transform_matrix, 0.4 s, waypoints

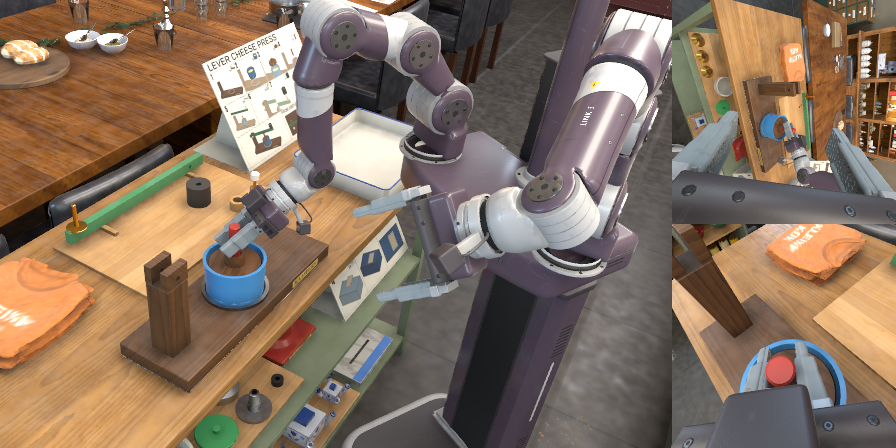R 504 -225 154, 80 -6 -60, -8 -100 0, 25. L 500 222 453, 44 -68 -59, 1 -65 76, 94. Base. Camera 914 716 947, -47 -67 -58, -85 52 9
right matrix: 0.595 -0.077 0.800 0.504 -0.044 -0.997 -0.063 -0.225 0.802 0.002 -0.597 0.154; gripper: 0.025
left matrix: 0.897 0.006 0.443 0.500 0.339 -0.652 -0.678 0.222 0.285 0.758 -0.587 0.453; gripper: 0.094
base: 0.000 0.000 0.000

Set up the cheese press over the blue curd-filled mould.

right matrix: 0.596 -0.077 0.799 0.503 -0.044 -0.997 -0.063 -0.225 0.802 0.003 -0.598 0.151; gripper: 0.015
left matrix: 0.897 0.006 0.442 0.500 0.338 -0.653 -0.678 0.222 0.285 0.757 -0.587 0.453
